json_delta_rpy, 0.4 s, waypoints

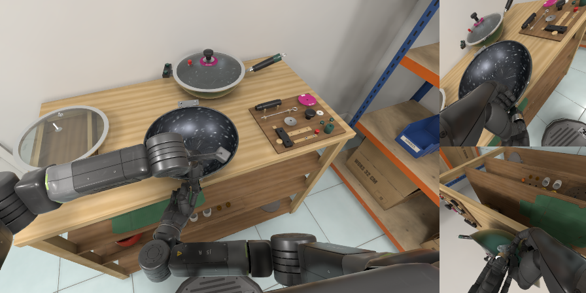R 385 19 71, 87 -30 40, 36 -18 -91, 0, tips 14 38 106, 22 55 108, 7 44 76, -10 41 68, -21 40 61. L 368 -2 90, -23 -7 -97, -96 17 22, 43, tips 15 -17 124, 21 -77 125, 4 -72 125, -12 -72 122, -27 -71 109. Base. Head -10 52. Camera 65 -12 631, 60 -11 -79, -17 -98 0

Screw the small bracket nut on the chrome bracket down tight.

{"right": {"position": {"x": 0.3, "y": 0.1, "z": 0.5}, "rotation": {"roll": 0.1, "pitch": -0.1, "yaw": 0.0}, "thumb": {"thumb_x": 4.0, "thumb_y": 2.0, "thumb_z": -2.1}, "index": {"index_x": -2.4, "index_y": -2.3, "index_z": -2.1}, "middle": {"middle_x": 0.0, "middle_y": 0.0, "middle_z": -0.7}, "ring": {"ring_x": 0.0, "ring_y": 0.0, "ring_z": -0.8}, "little": {"little_x": 0.2, "little_y": 0.0, "little_z": 0.1}}, "left": {"position": {"x": -0.8, "y": -0.5, "z": -0.8}, "rotation": {"roll": 0.0, "pitch": 0.2, "yaw": 0.0}, "grip": 0.29, "thumb": {"thumb_x": 0.4, "thumb_y": -12.1, "thumb_z": -1.7}, "index": {"index_x": -0.1, "index_y": 4.8, "index_z": -0.4}, "middle": {"middle_x": 0.4, "middle_y": 3.4, "middle_z": -0.5}, "ring": {"ring_x": 0.2, "ring_y": 1.6, "ring_z": 0.1}, "little": {"little_x": 0.1, "little_y": 0.2, "little_z": 0.0}}, "base": {"forward": 0.0, "left": 0.1, "turn_left": 0.0}}
